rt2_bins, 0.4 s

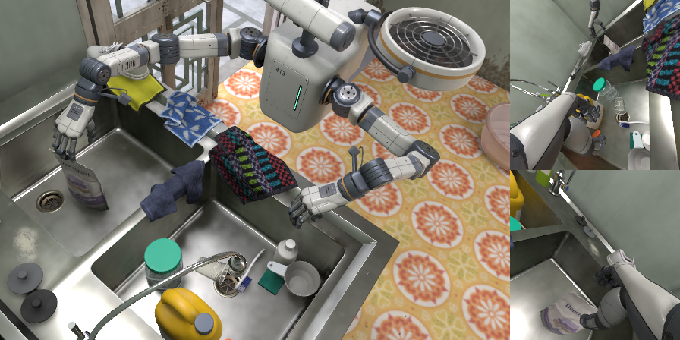R 653 -307 312, 11 -5 -99, 97 23 9, 66, tips 15 6 125, 21 87 126, 4 88 125, -12 88 121, -28 90 109. L 430 298 342, 18 0 -98, -63 77 -12, 34, tips 15 -22 125, 21 -71 125, 4 -71 125, -12 -72 122, -27 -74 110. Camera 989 425 1232, -53 -28 -80, -60 79 12

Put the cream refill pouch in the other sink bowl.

0 129 105 121 130 130 124 78 128 128 128 128 128 128 128 128 128 128 128 128 128 128 128 128 128 128 128 128 128 164 128 128 128 128 128 128 128 128 128 128 128 128 128 128 128
